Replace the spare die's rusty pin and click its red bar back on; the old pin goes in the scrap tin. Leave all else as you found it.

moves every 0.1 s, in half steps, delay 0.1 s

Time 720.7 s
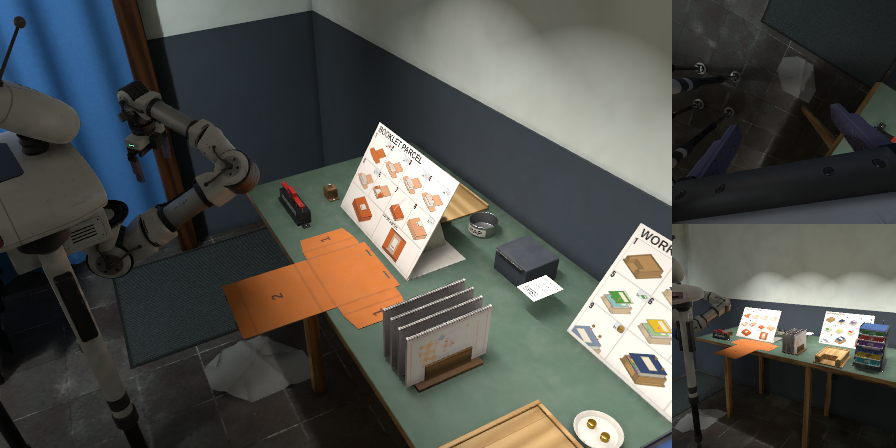C535 R357692598495599514540489591110e429666542

hold
R503500501501502502500
R505500501502506503500
R513498502503514505500
R518498503505522509497
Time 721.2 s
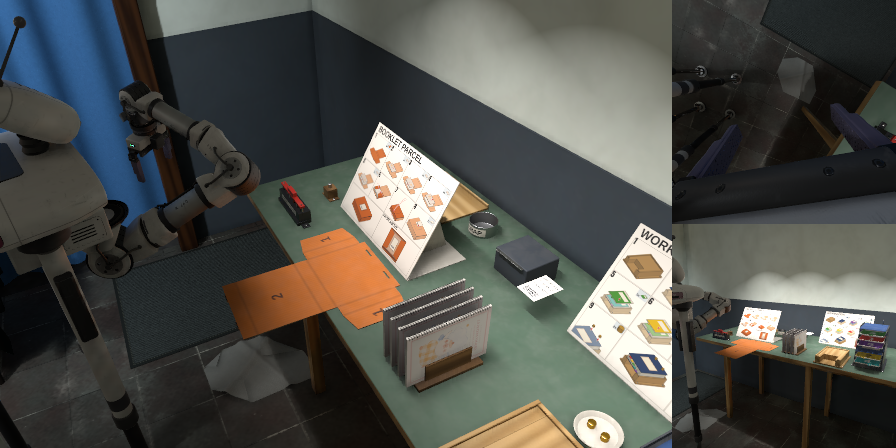C535 R358692598493599515543489589110e430667541

R528498504511532514500
R536498506513540518497
R545496508515550521500
R553496510519558524500
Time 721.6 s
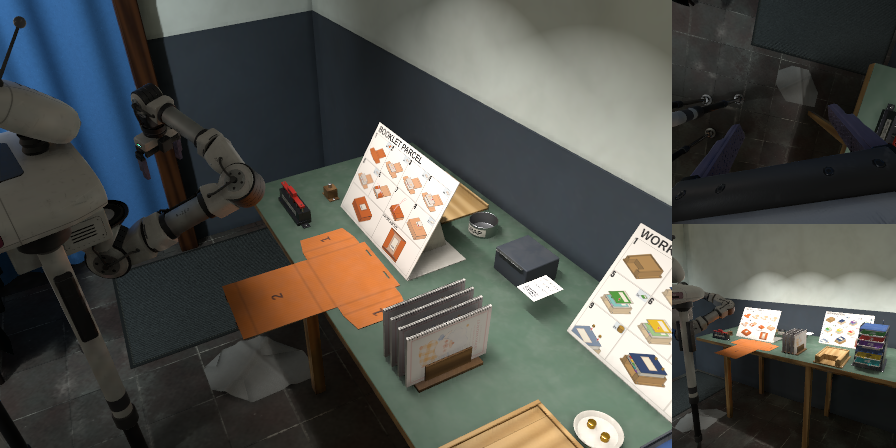C535 R366691600487595527569489571104e434671528

R560496510522562524500
R563494511524562520495
R563492511527564517500
R565494510527566514500
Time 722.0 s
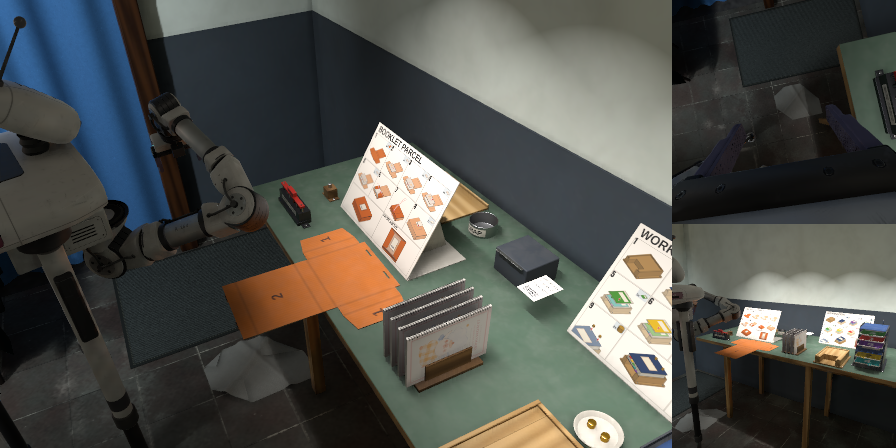C535 R377691602488588546593493537099e436675514

R568494508527566509500e490502429
R571492509526566505495
R572492507528566500500
R573492505528566497500
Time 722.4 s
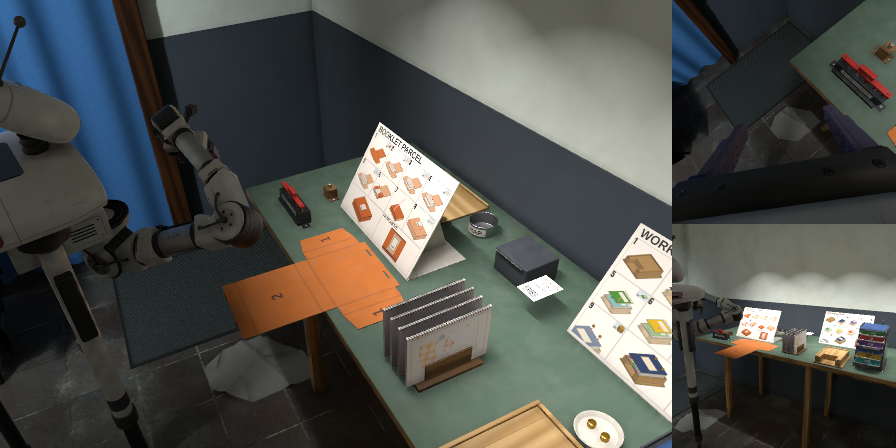C535 R391689604510577563599497488094e434675499

R572492503526566493500e474458473
R573492500524568490495e489468509
R573492500522568486500e502478538
R572494499518566484500e512490565
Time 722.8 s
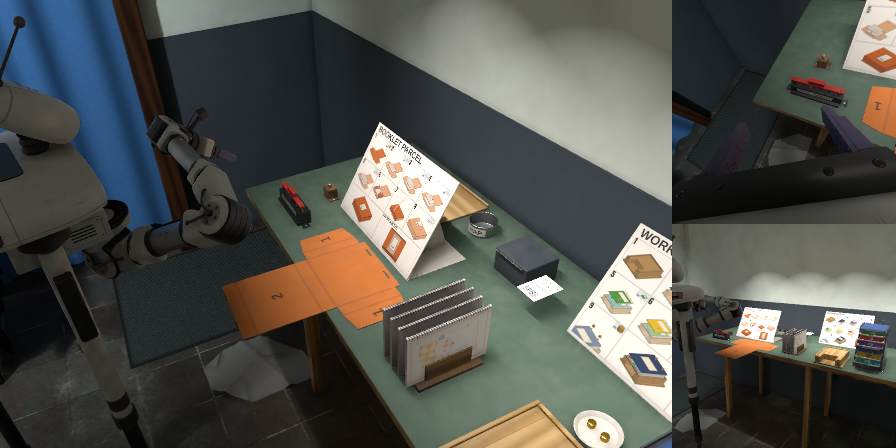C535 R407687605545563563582499443089e430668494

R565494496515562482500e508482570
R558492495512558481497e493460562
R548492494510548482500
R538494493508538486500
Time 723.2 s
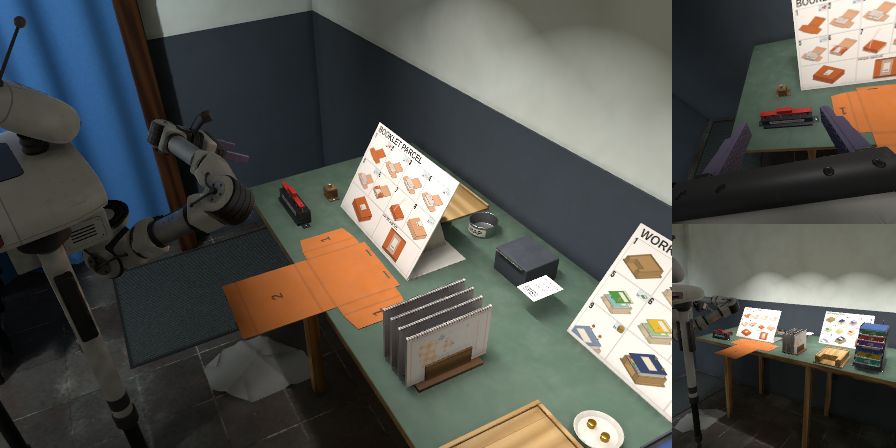C535 R420686604575550544551499414086e431663506

R527496495505528490500
R517498497501518495500
R509498499501510497500
hold
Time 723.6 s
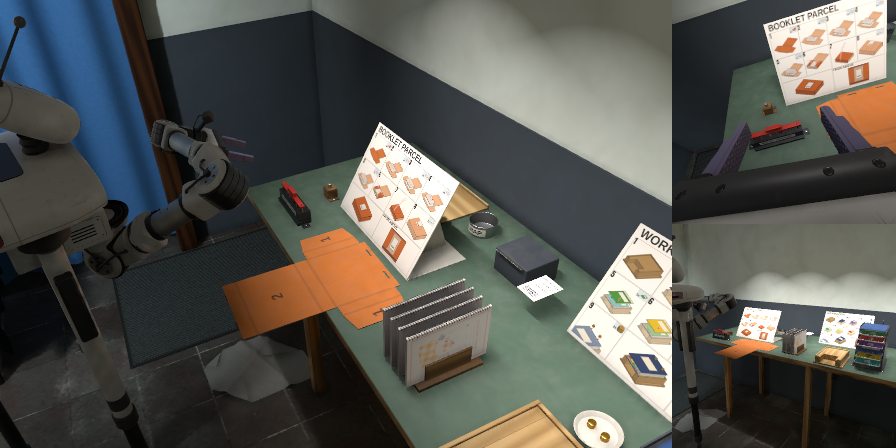C535 R425685604584544531535500406086e428657512

hold
R500502500
R503510505
R506520510499498503497
R514540522497496507500
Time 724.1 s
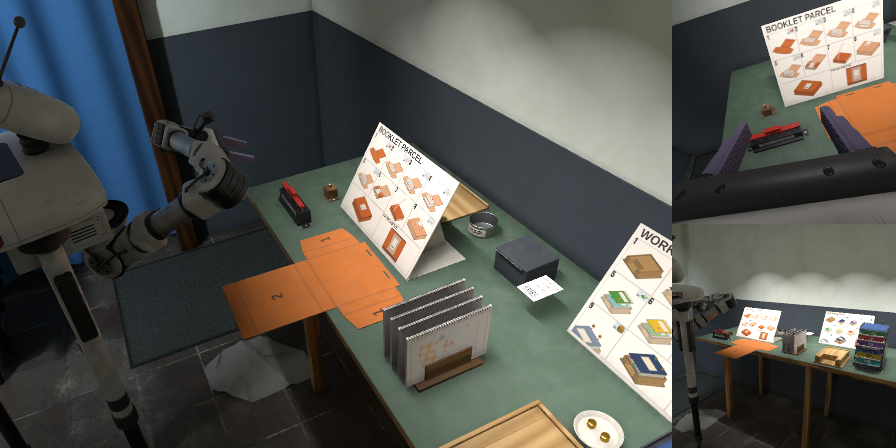C535 R426686604585544530534500406086e428657513

R521558531496496509500
R530580542496494512500
R536594551495494515494
R538602554493492516500
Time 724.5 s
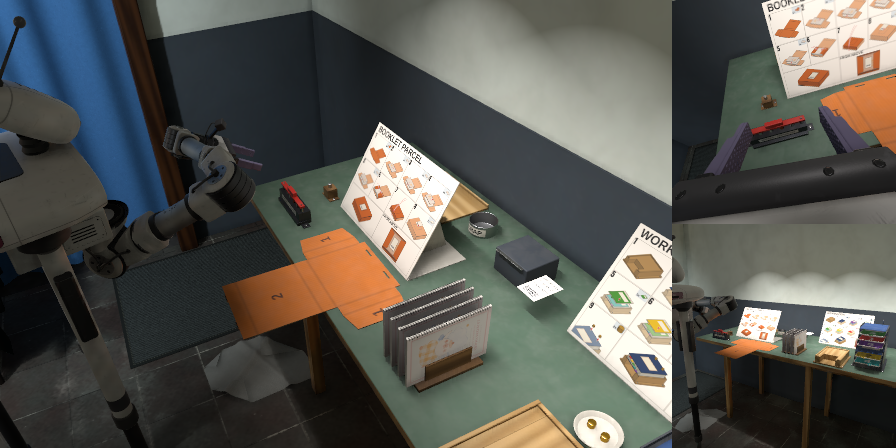C535 R430697610581550531536500407083e431662516

R538602554493492516500
R532590546494494513500
R525570537496494509497
R516546526498496508500
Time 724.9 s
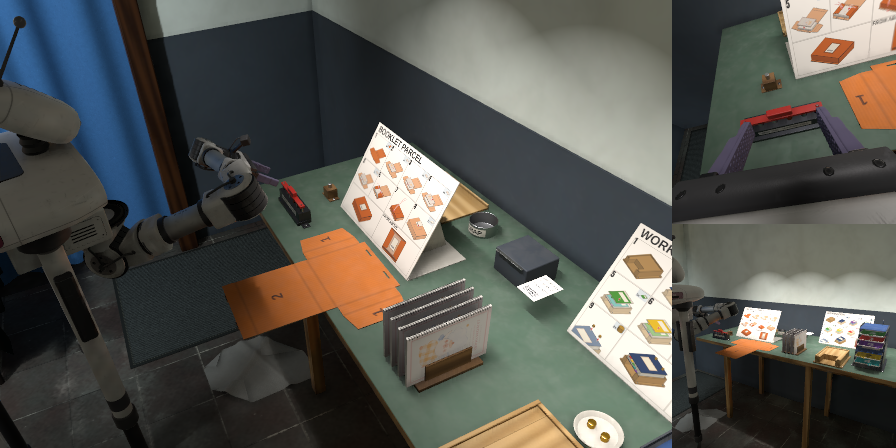C535 R438718621574559532540499408077e435673523

R511528514
R504514507499498503500
hold
hold
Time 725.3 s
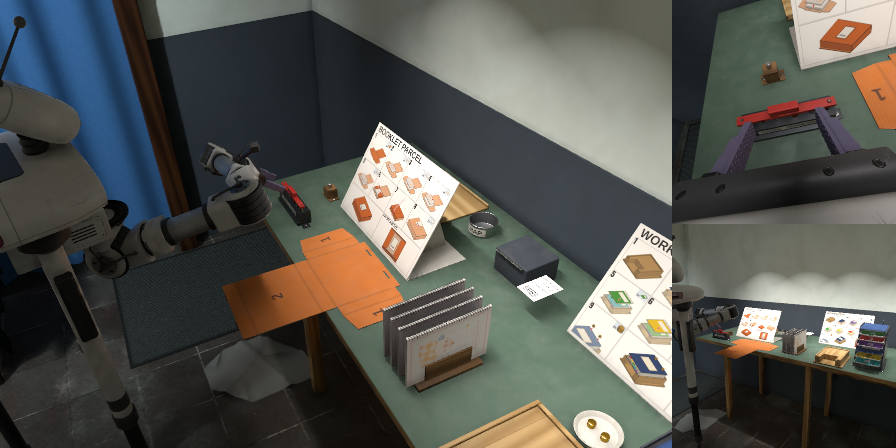C535 R440725625571563533542500409074e437677526

R507504503
R513510506500500500495
R524522513
R534530517500498500492
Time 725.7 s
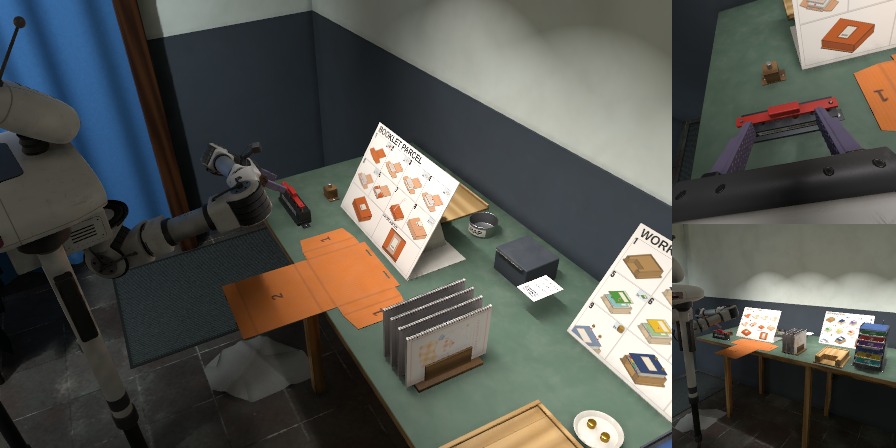C535 R441726626570563533543500409074e437678526

R536534518
R534534514
R523528512
R513520506
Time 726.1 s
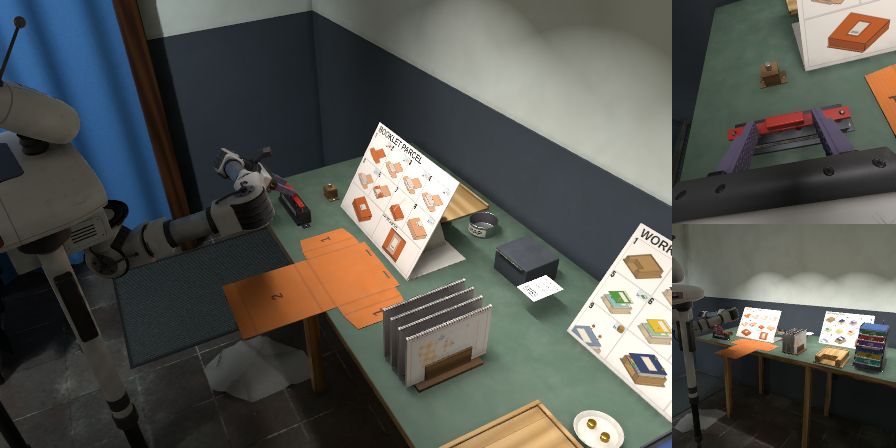C535 R448732630570563534543500410066e438683527

R505510504
hold
R500500500
R500500500500500500472
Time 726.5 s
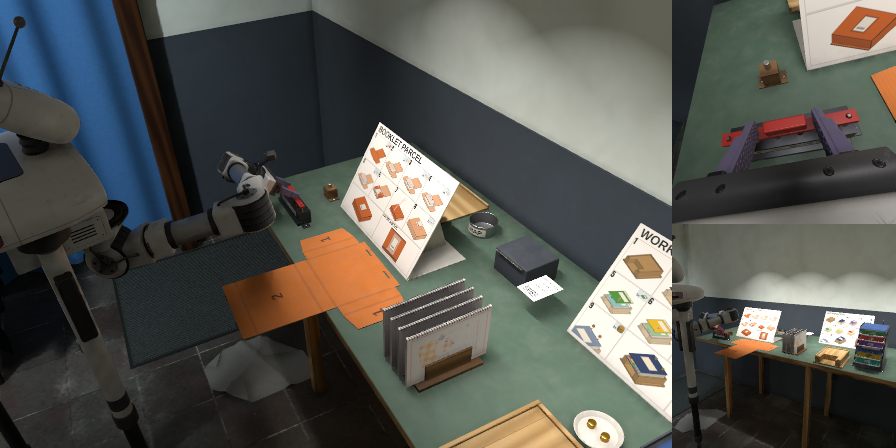C535 R450735631570563534543500410066e438684527

hold
hold
hold
hold
R500500500
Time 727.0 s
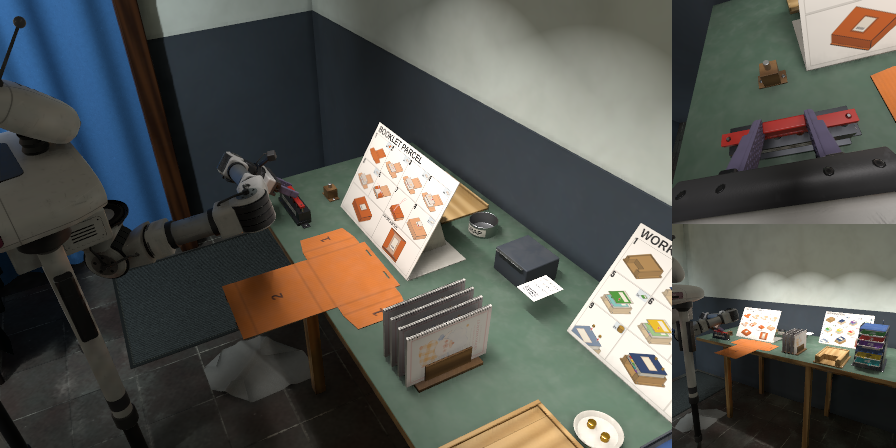C535 R450735631570563534543500410049e438684527

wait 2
R500490500
R499480498
R493468497e495476496
R487468494
R471482487
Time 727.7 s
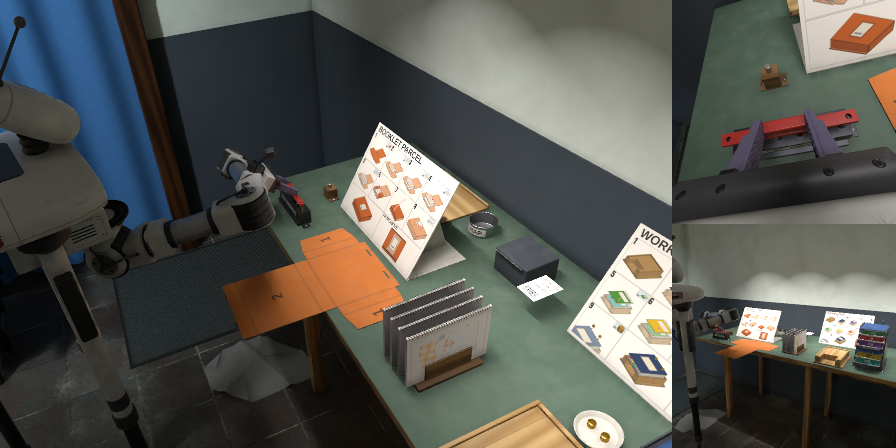C535 R450732630570563534543500410049e438682527

R454498479
R448514476
R452530478
R468554486
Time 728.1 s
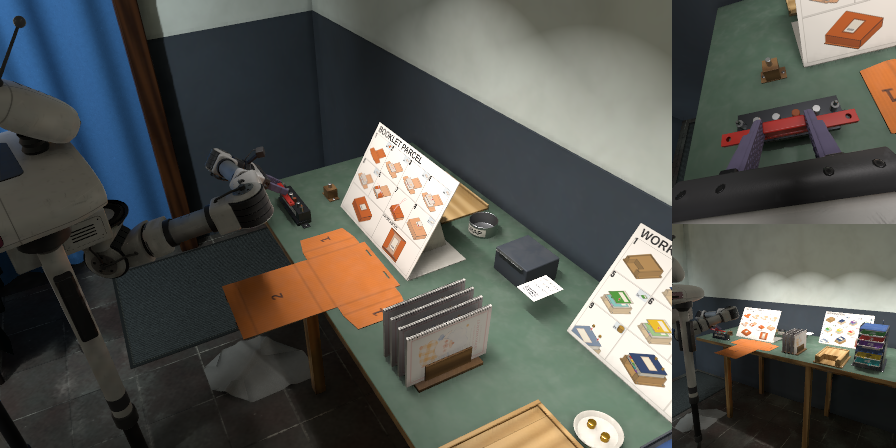C535 R442730626570563534543500410049e437680526

R485570495
R496572498500500500500
R499562498
R499544498
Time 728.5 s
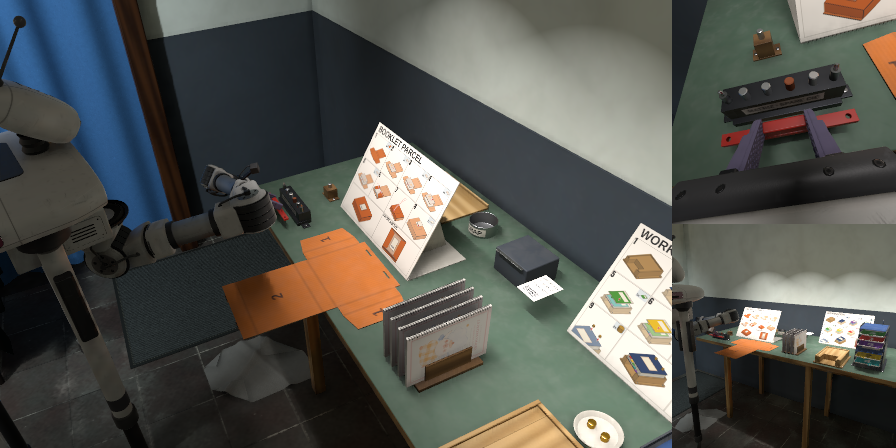C535 R437745624570563534543500410049e439688529

R498528501500500500515
R500512500e499500505
hold
hold
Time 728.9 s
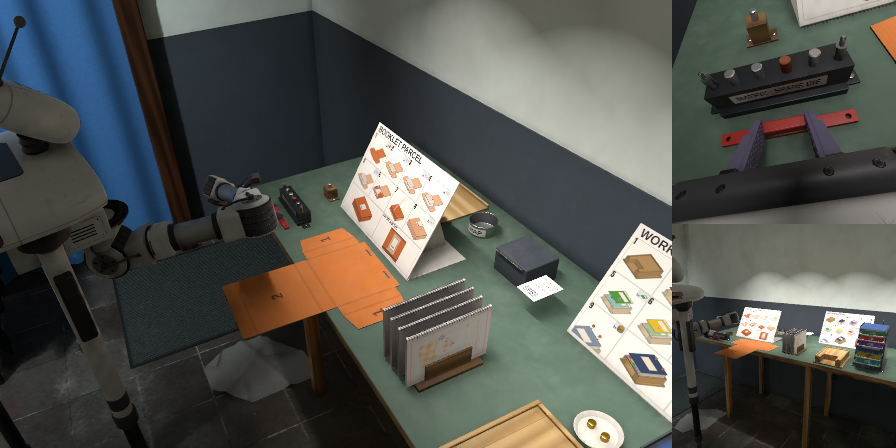C535 R437750624570563534543500410049e439690530

hold
hold
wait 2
R500490500
R502476499500500500486
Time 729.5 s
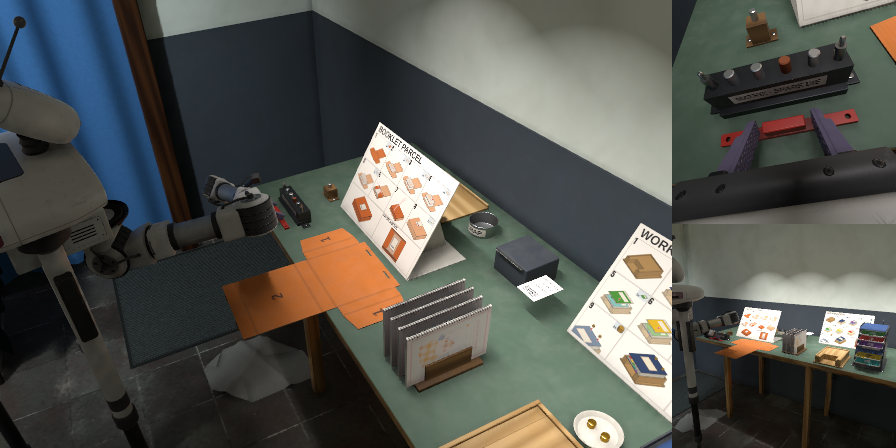C535 R437750624570563534543500410064e439690530

R507454496
R513438494500500500465
R525436494
R537448496500500500465
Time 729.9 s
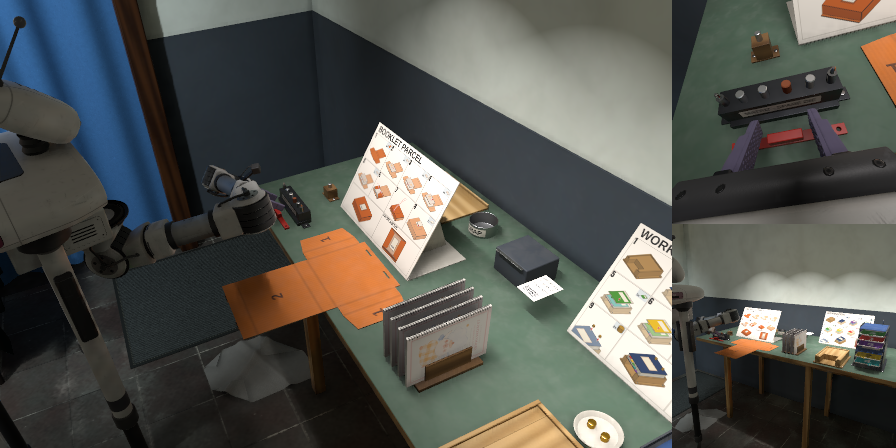C535 R439740623570563534543500410050e438685527

R549474508
R554498516500500500492
R544516518
R526524512
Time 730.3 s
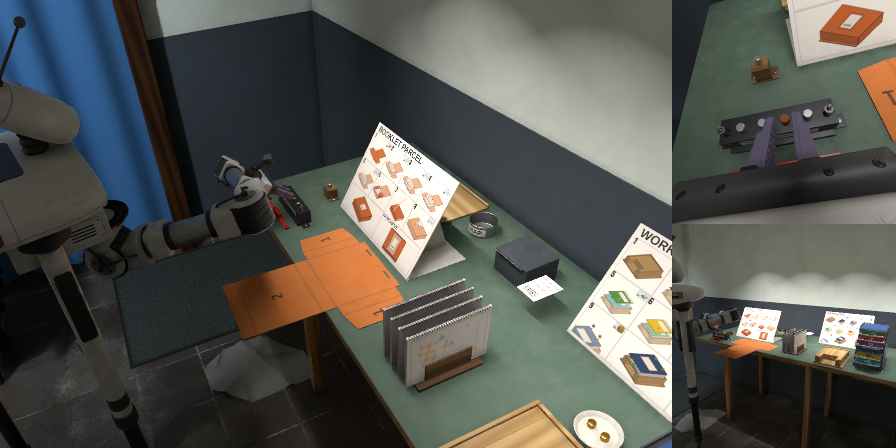C535 R450736626570563533543500410020e438684523

R511526507
R507522503e500504507
R504512502e499498505
Re500498500
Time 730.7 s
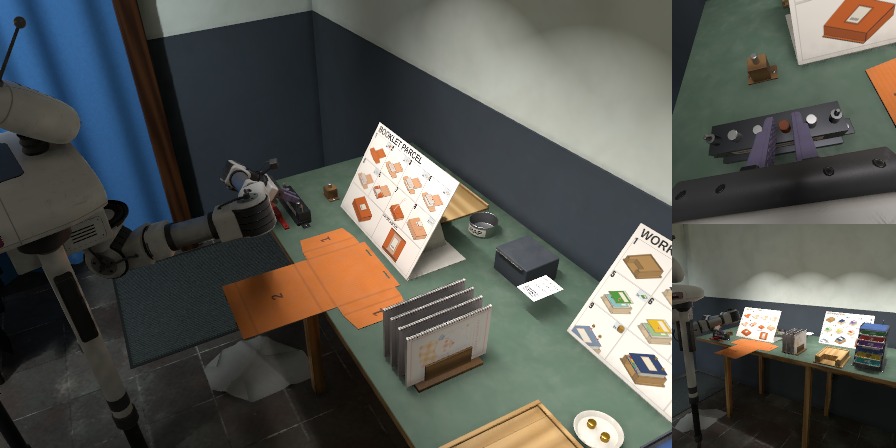C535 R452740627570563534543500410020e439686524

hold
R499500498500500500480
hold
hold
hold
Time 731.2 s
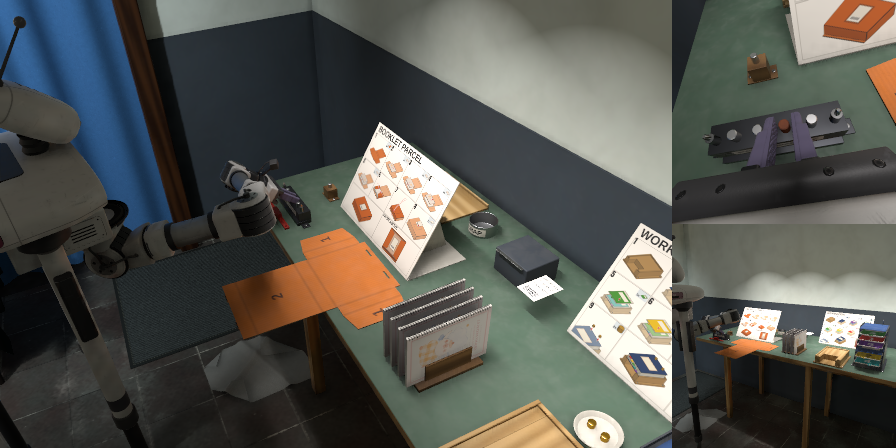C535 R452740627570563534543500410013e439685524

hold
hold
R500490500
R500478500
R500458500
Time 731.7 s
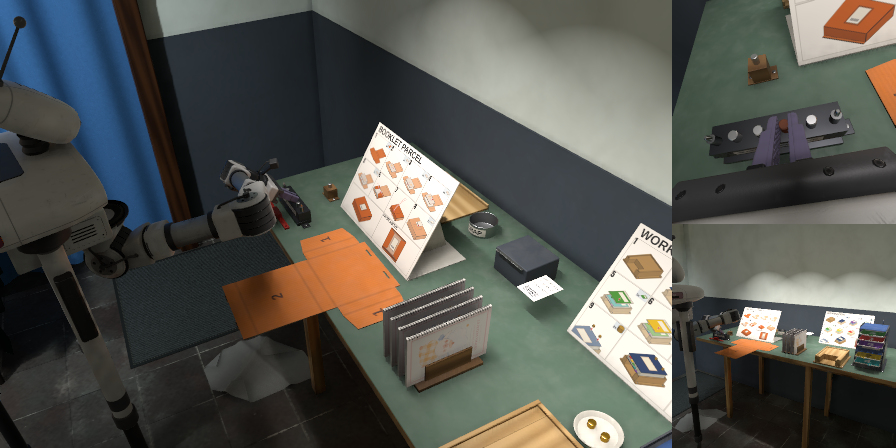C535 R452739627570563534543500410012e439685524

R502444499
R505436492500502500500
R508440483
R517454459501504497500
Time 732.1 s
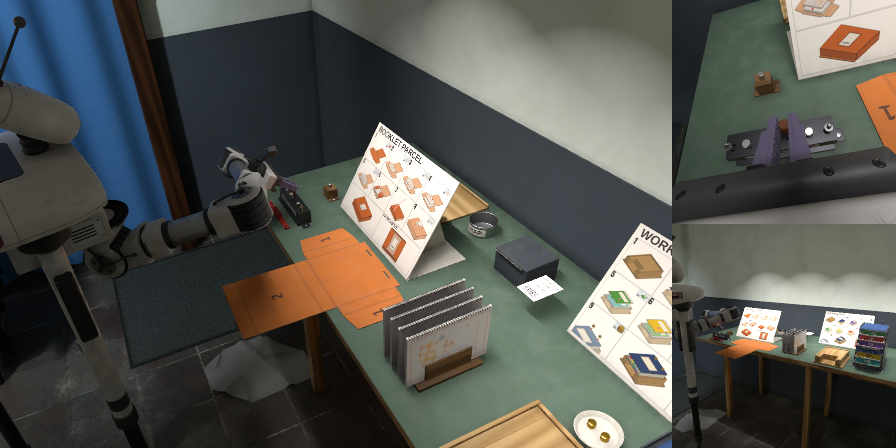C535 R452728626571563533543500410012e438680522

R529468433501506497500
R540474408502510496500
R546474390501510495500
R548474379501512495500e470484385
